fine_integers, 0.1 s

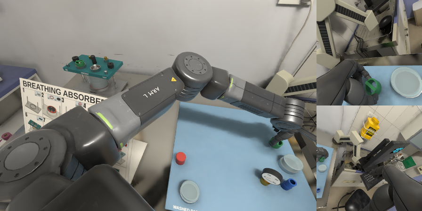R 366 -388 482, 0 0 -100, 100 0 0, 96, tips 15 -12 123, 21 106 124, 4 106 125, -13 107 122, -28 104 102. L 591 -89 41, 0 0 -100, -92 39 0, 22, tips 15 -19 124, 15 -69 126, 7 -43 65, -10 -41 59, -22 -41 53. Base. Head 41 45. Camera 55 50 549, 53 47 -71, 66 -75 0
36608,-38811,48248,-22200,-22200,-9,9600,1496,-1207,12305,2110,10566,12424,396,10633,12532,-1254,10669,12162,-2815,10436,10222,59061,-8922,4136,-17262,26185,-2,2187,1521,-1941,12412,1539,-6908,12554,673,-4348,6510,-964,-4113,5872,-2162,-4075,5275,0,0,0,7196,7868

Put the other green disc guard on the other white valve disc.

36559,-38819,48267,-22200,-22201,-15,9600,1492,-1200,12307,2113,10562,12425,393,10631,12533,-1256,10666,12164,-2816,10434,10224,58559,-6887,6766,-18012,25683,34,713,1593,-2708,12306,1563,-6319,12456,673,-4449,6455,-965,-4196,5693,-2139,-4076,5259,-8,5,0,7193,7867
